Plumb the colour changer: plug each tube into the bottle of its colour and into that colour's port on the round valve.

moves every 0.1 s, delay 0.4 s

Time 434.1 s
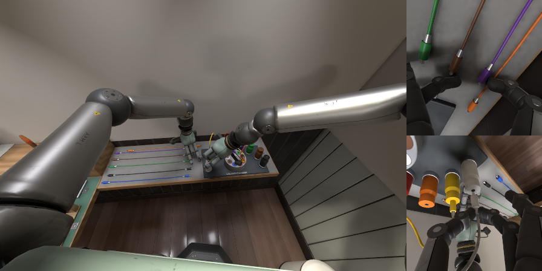C546 R506629344451584524442490419000t500494644i523556651m500511647r477548650e601530300 L477665376500600500456500590036t500528629i523402633m500474630r477398629e436552325

R499504499 Li500494494
Li500497497
Li500497497
hold
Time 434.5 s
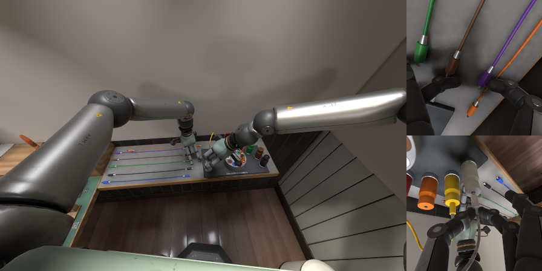C546 R506630345451584525442490419000t500495644i523556651m500511647r477548650e602532301 L478666377500600501456500590036t500528629i523401633m500474630r477398629e436554325

hold
R501504499
R501506499
R500508499
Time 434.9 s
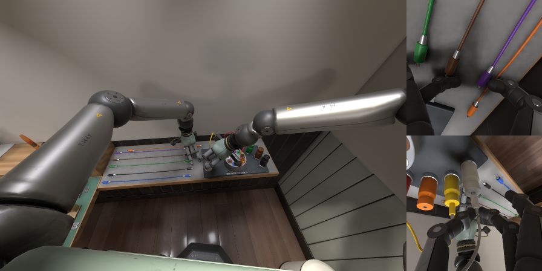C546 R506631345451584525442490419000t500495644i523556651m500511647r477548650e602533301 L478666377500600501456499590036t500528629i523400631m500474630r477398629e437554326

R501509498
R501509498
Lt500499501
hold
hold
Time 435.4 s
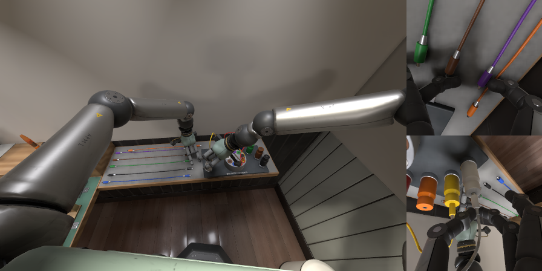C546 R506631345451583525442490419000t500495644i523556651m500512647r477548650e602534301 L478666377500600501456499590036t500528629i523399631m500474630r477398629e437554326

hold
R502510498
R502512497
R503514497
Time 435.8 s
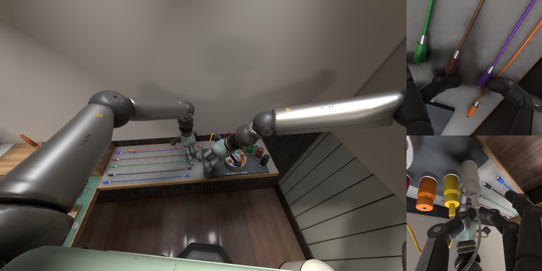C546 R506632346451583525442490419000t500495643i523556651m500512647r477548650e602534302 L478666377500600501456499590036t500528629i523399631m500474630r477398629e437554326

R503515497i500496500r500495499
R503515497
Rr500495499
Ri500496499r500495499
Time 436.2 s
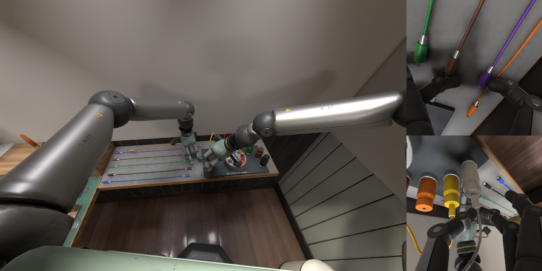C546 R506632346450583525442490419000t500496643i523556651m500512647r477548650e602534302 L478666377500600501456499590036t500528629i523399631m500474630r477398629e437554326

Rt500512494m500474488
Ri500496499r500496499
R504516497
R504517497
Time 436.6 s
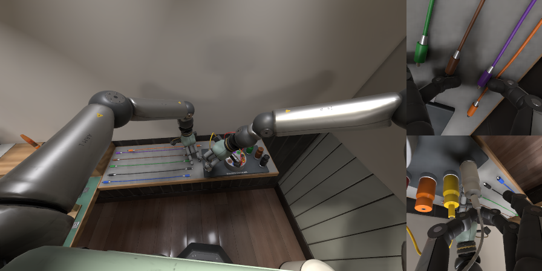C546 R505632346450583525442490419000t500497642i523552651m500513647r477543648e602535302 L478666377500600501456499590036t500528629i523399631m500474630r477398629e437554326

R504518497499500498500 Lt500499500
R504519496
hold
hold
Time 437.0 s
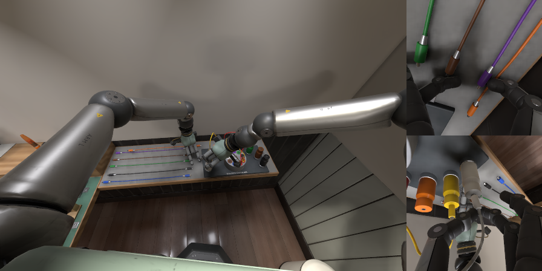C546 R505632346450583525442490419000t500498642i523547650m500514648r477539647e602535302 L478666377500600501456499590036t500528629i523399631m500474630r477398629e437554326

hold
hold
hold
hold
hold
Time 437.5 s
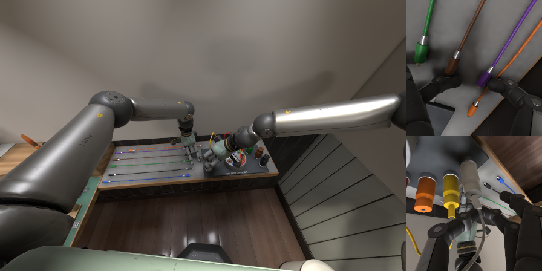C546 R505633346449582526442489419000t500499641i523547649m500515647r477539647e603536302 L478666378500600501456499590036t500528629i523399631m500474630r477398629e437554326

Lt500500499
hold
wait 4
Lt500499501
hold
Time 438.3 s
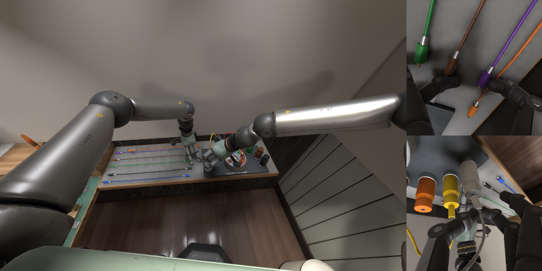C546 R505633346449582526442489419000t500499641i523547649m500515647r477539647e603536302 L478666377500600501456499590036t500528628i523399631m500474630r477398629e437554326

hold
hold
hold
hold
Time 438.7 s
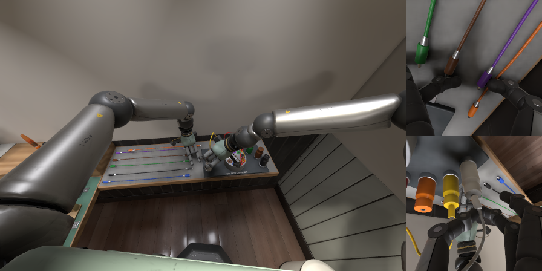C546 R505633346449582526442489419000t500499641i523547649m500515647r477539647e603536302 L478666377500600501456499590036t500528628i523399631m500474630r477398629e437554326

hold
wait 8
Lt500499501
hold
hold
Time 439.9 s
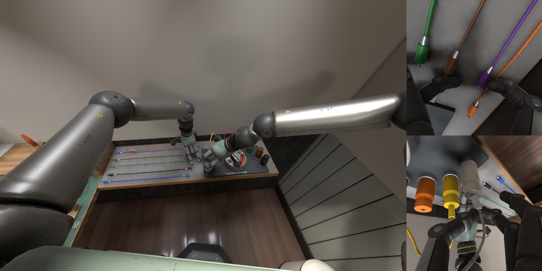C546 R505633346449582526442489419000t500499641i523547649m500515647r477539647e603536302 L478666377500600501456499590036t500527629i523399631m500474630r477398629e437554326

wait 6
Lt500500499
Lt500500499
Lt500501500
Lt500500501
hold
hold
hold
R504516497
R505513497
R505512498
R505512498
R506512498
R506512499
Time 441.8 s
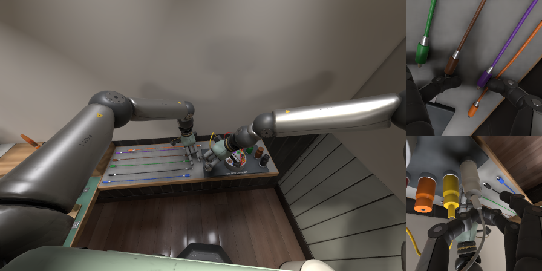C546 R505633346449582525442489419000t500499641i523547649m500515647r477539647e603536302 L478666377500600501456499590036t500528629i523399631m500474630r477398629e437554326

hold
hold
R504509499i500496499r500499499
R504505499
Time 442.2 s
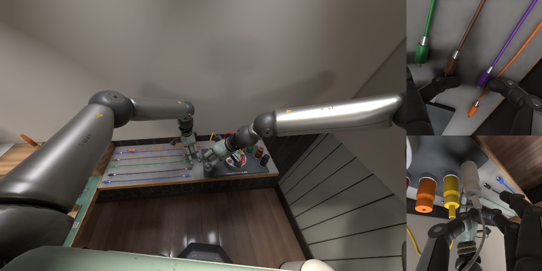C546 R506632346450583525442489419000t500499641i523547649m500515648r477539647e603535302 L478666377500600501456499590036t500528629i523399631m500474630r477398629e437554326

R503503500i500496499
R502501500i500496499
R502501500i500496499
Ri500496499m500473488 Lt500501500
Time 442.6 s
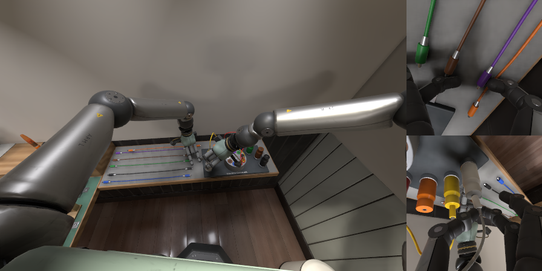C546 R506632346450583525442489419000t500499641i523546649m500515648r477538647e603535302 L478666377500600501456499590036t500528629i523399631m500474630r477398629e437554326

hold
hold
hold
Lt500501501
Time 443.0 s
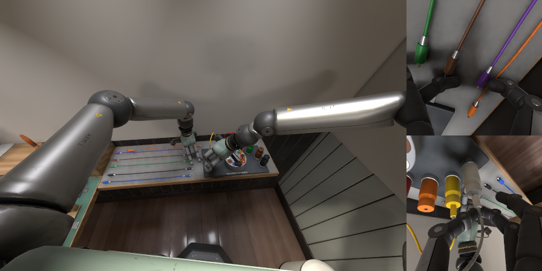C546 R506632346451583524442489419000t500498642i523540648m500514648r477538646e603534301 L478666377500600501456499590035t500527629i523399631m500474630r477398629e437554326

hold
hold
hold
hold
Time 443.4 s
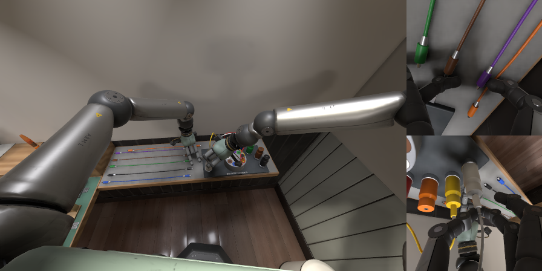C546 R506632345451584524442489419000t500498642i523539647m500514648r477538646e603534301 L478666377500600501456499590036t500527628i523399631m500474630r477398629e437554326

Rt500499500i500502499m500486494r500503500
Rt500487502m500506499
Rm500505499
Rt500487501m500506499
Rt500492502m500509501 Lt500501502
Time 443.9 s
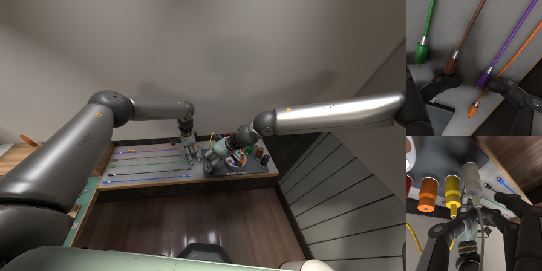C546 R506632345451583524442490419000t500498642i523539647m500514648r477538646e603534301 L478666377500600501456499590036t500527628i523399631m500474630r477398629e437554326

Rt500499501m500510502
Rm500503501
Rt500501500m500498500
Rm500496499
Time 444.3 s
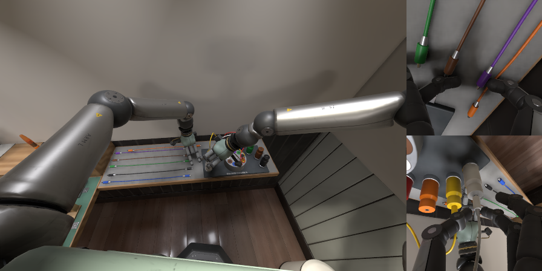C546 R507632345451584525442490419014t500487644i523541646m500518646r477540646e603535301 L477666377500600501456499590036t500527628i523399631m500474630r477398629e436554325

hold
Lt500502501
hold
hold
hold
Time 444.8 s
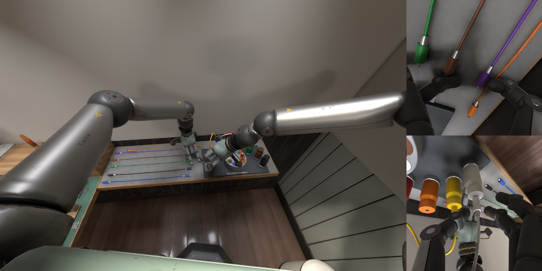C546 R507632345451584525442490419020t500484645i523541646m500522647r477540646e603534301 L477666377500600501456499590035t500527629i523399631m500474630r477398629e436554325

hold
R499500499
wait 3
R499498498502495498500 Lt500503502
R498497496504491497500
R498497495505489496500e493492502
R498497495505490496500
R499497498504494498500
R500499499
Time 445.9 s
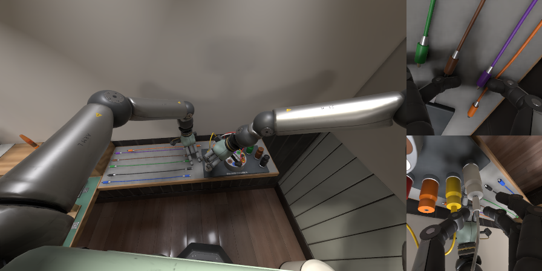C546 R507632345451584525442490419020t500484645i523541646m500522647r477540646e602534301 L477666377500600501456499590036t500527629i523399631m500474630r477398629e436554325

hold
hold
hold
Rt500506500m500493500
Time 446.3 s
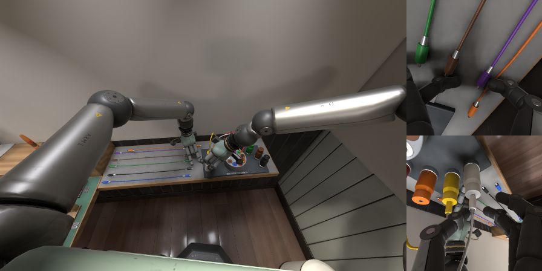C546 R506631344452585524455500410020t500484645i523541646m500522647r477540646e601531301 L478666377500600501456499590036t500528629i523399631m500474630r477398629e437554326

hold
Rm500493500
Rm500492499
Rt500504500m500492499
Rt500504499m500492498
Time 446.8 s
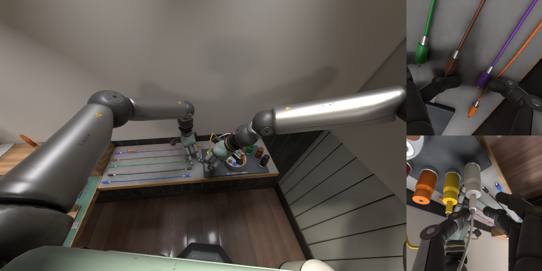C546 R506631344452585524455500410018t500485645i523541646m500520647r477540646e601531301 L478666377500600501456499590036t500528629i523399631m500474630r477398629e436554326

Rt500505499m500491498
Rt500505498m500491497
hold
Rt500505497
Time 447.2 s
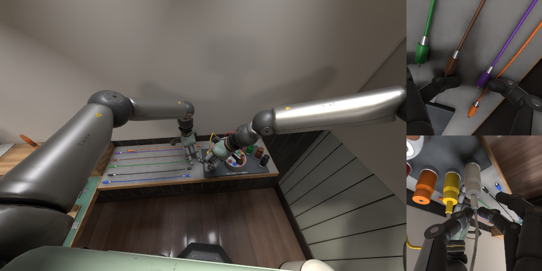C546 R506631344452585524455500410005t500490645i523541646m500512647r477540646e601531301 L477666377500600501456499590036t500528629i523399631m500474630r477398629e436554326

hold
Rt500505496 Lt500503501
Rt500503499i500526500m500493498r500527500
Rt500511495i500557486m500481491r500558486
Rt500519491i500547490m500470483r500547490
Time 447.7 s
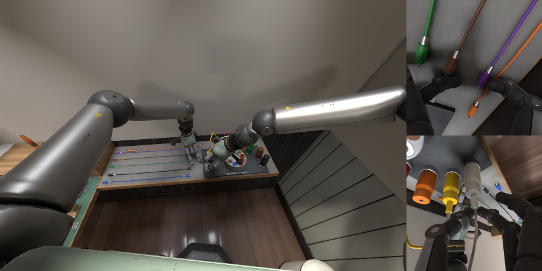C546 R506631344452585524455500410003t500490645i523541646m500511647r477540646e601531301 L478666377500600501456499590036t500528629i523399631m500474630r477398629e436554326

Rt500522489i500521494m500467480r500520494
Ri500498502r500496503 Lt500502502
Rr500496503
Rt500520489i500494503r500496502
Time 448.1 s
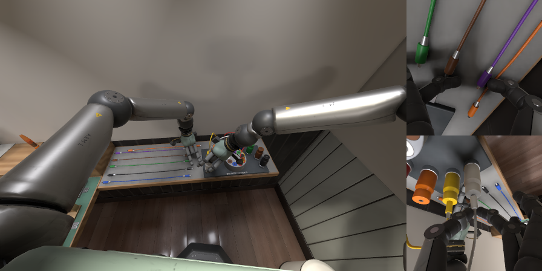C546 R506631344452585524455500410002t500491644i523578643m500510647r477579643e601531301 L478666377500600501456499590036t500528629i523399631m500474630r477398629e436554326

Ri500495503r500498501
Ri500496502r500501499
Ri500496502r500498501
Ri500491504r500493503
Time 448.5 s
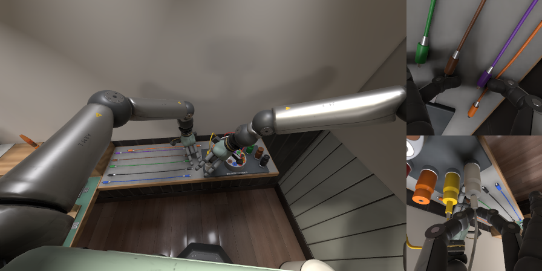C546 R506631344452585524455500410000t500492644i523586641m500510647r477587641e601531301 L478666377500600501456499590036t500528629i523399631m500474630r477398629e436554326

Ri500487505r500487506
Ri500487505r500487506
Ri500489503r500487505
Ri500492502
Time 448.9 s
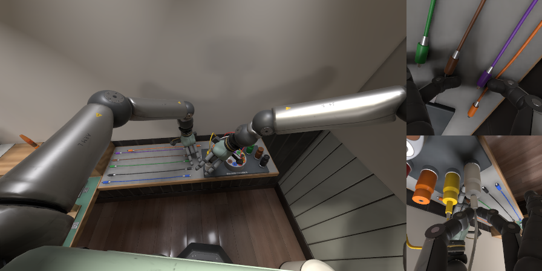C546 R506631344452585524455500410000t500492644i523580644m500510647r477584642e601531301 L478666377500600501456499590036t500528629i523399631m500474630r477398629e436554326

Ri500493501r500494502
Ri500494501r500495501
hold
hold
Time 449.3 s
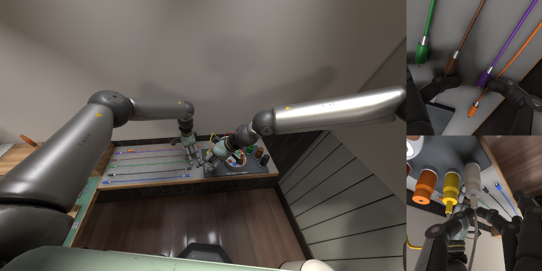C546 R506631344452585524455500410000t500492644i523566649m500510647r477569649e601531301 L478666377500600501456499590036t500528629i523399631m500474630r477398629e436554326

R500504500
R500509500
R501514499
R502519499
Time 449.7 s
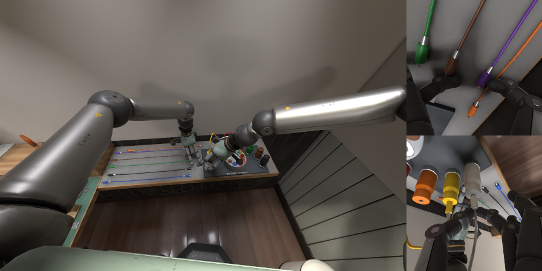C546 R506631344452585524455500410000t500492644i523559650m500510647r477563650e601531301 L478666377500600501456499590036t500528629i523399631m500474630r477398629e436554326

R504522498499500498500t500515492i500496500r500497500
R505524498 Lt500501501
Ri500496500r500496500e497516505
Ri500496500r500496500
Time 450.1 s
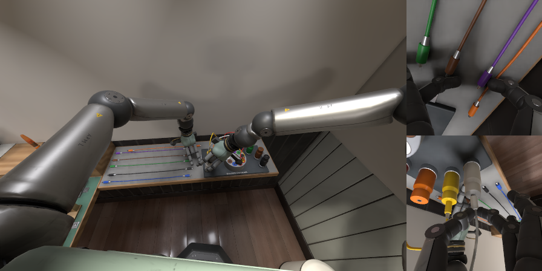C546 R505632345451584525456500410000t500493643i523559651m500510646r477563650e601533302 L478666377500600501456499590037t500528630i523399631m500474630r477398629e437554326

R503515498i500496500m500475488r500496500
R502509498t500511496i500496500m500480491r500496500e499509502 L499501501499500500500t500500501
R501506499 Lt500500501
R500504499 Lt500500501
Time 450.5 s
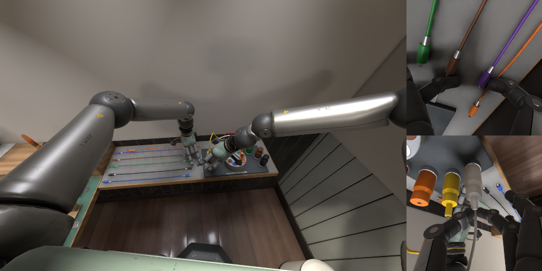C546 R506634346451583525456500410000t500491643i523555650m500509645r477559651e601535303 L478666378500600501456499590037t500529630i523399631m500474630r477398629e437555327

R500504499i500497499r500496500
Ri500497499 L500501499
Ri500497499r500496499 Lt500501500
Ri500496499r500497499
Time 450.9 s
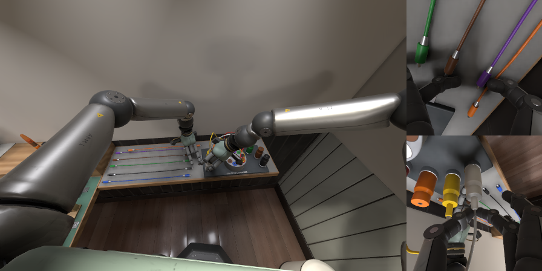C546 R506633345452584524455500410001t500491644i523551650m500510645r477554651e602536302 L478665377500600500456500590035t500527629i523399631m500474630r477398629e437554326

Rt500496499i500498499m500499498r500500498
Rt500492498i500498499m500505499r500498499 Lt500501501
Rt500493497i500498498m500505499r500497499
Rt500493497m500505499r500496499
Rt500489500i500497499m500506499r500496499
Rt500492502i500498499m500507499r500496499
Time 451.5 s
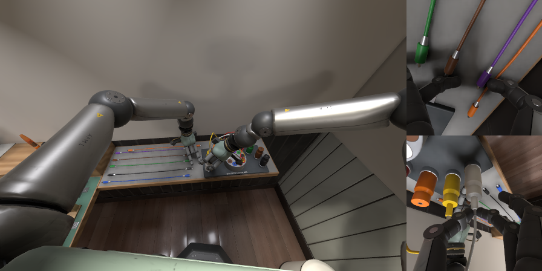C546 R506633345452584524455500410003t500490643i523545649m500510645r477549649e602535302 L477666377500600500456500590036t500527628i523399631m500474630r477398629e437554326

Rt500495503m500508501r500496499 Lt500502501
Rt500498503m500505503r500497499
Rt500499502m500502502 Lt500502502
Rm500500502
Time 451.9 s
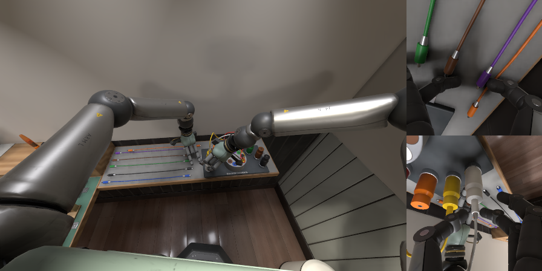C546 R506634344453585524455500410019t500480641i523542647m500517644r477545648e602536302 L477666377500600500456500590035t500527628i523399631m500474630r477398629e437554325

Rt500499501
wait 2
R500499499
R501497498
R502496498
R503495498
R503495498
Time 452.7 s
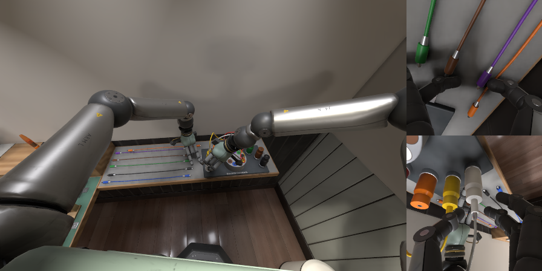C546 R506634344453585524456500410030t500476645i523541647m500523647r477541647e602536302 L477666377500600500456500590036t500528629i523399631m500474630r477398629e437554325

R503495498
R502495497
R502494497
R502494498
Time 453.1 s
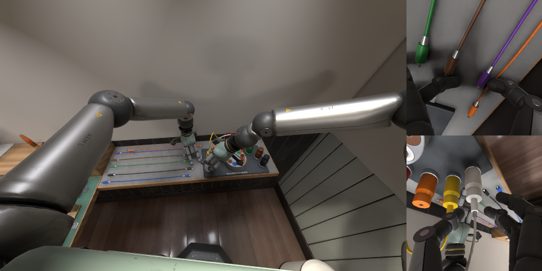C546 R507633344453585524456500410030t500475645i523541647m500523647r477541647e603535301 L478665377500600500456500590036t500528629i523399631m500474630r477398629e437554325

R502495499
R502495498
R502494498
R502494498
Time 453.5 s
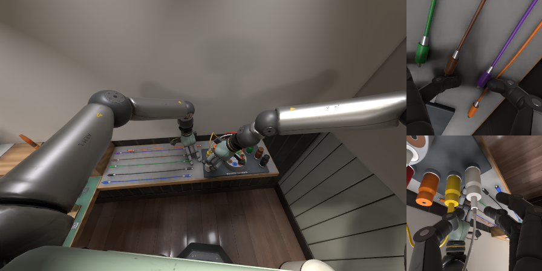C546 R508631343453585524456500410030t500475645i523541647m500523647r477541647e604534300 L477665377500600500456500590036t500528629i523399631m500474630r477398629e437554326

R502495498
R502495498
R502494498
R502494498
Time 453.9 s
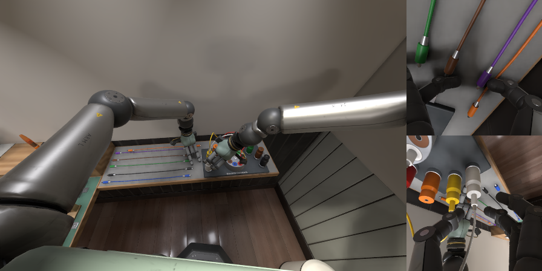C546 R509628343452585524456500410030t500475645i523541647m500523647r477541647e605533299 L477666377500600500456500590036t500528629i523399631m500474630r477398629e437554326

R502495499
R502495499
R501495498
hold
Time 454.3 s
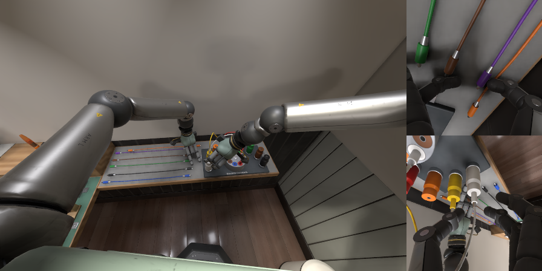C546 R510626342453585524456500410030t500475645i523541647m500523647r477541647e607531297 L477666377500600500456500590036t500528629i523399631m500474630r477398629e437554326

hold
Lt500502501
hold
Lt500498500i500498498m500502500
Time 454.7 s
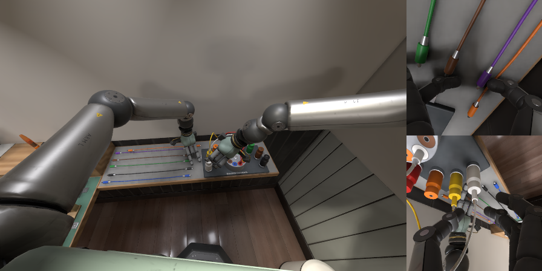C546 R511624342453585524456500410030t500475645i523541647m500523647r477541647e608530296 L477666377500600500456500590036t500528629i523399631m500474630r477398629e437554326

L500500499t500496500m500505500
R500499499
Lt500496500i500498498m500505500
Lt500501500m500505500
Lm500505500
Lm500505500
Lm500505500
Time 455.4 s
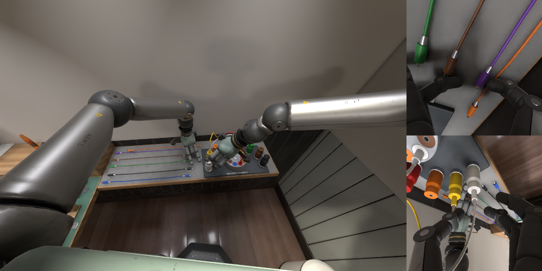C546 R511624341453585524456500410030t500475645i523541647m500523647r477541647e608530296 L477665377500600500455500590031t500526629i523399631m500478630r477398629e437554325

Lm500505500
Lm500505500
Lm500505500
Lm500505500
